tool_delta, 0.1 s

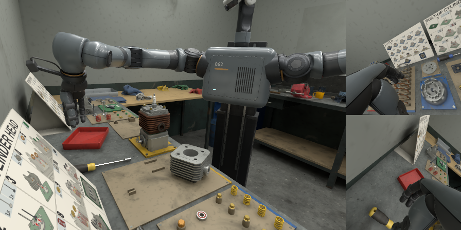R -303 203 555, 11 98 -19, -49 22 84, 46, tips 17 16 124, 26 78 125, 6 78 125, -15 78 121. L 384 53 281, 0 100 0, 49 0 87, 96, tips 17 13 122, 29 -106 123, 6 -107 125, -18 -107 121. Base. Camera 379, 1 29 96, 100 -4 0

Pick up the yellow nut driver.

R504506529500500500501t500500500i500500500m500500500r500500500 L500500500t500500500i500500500m500500500r500500500 B500500500
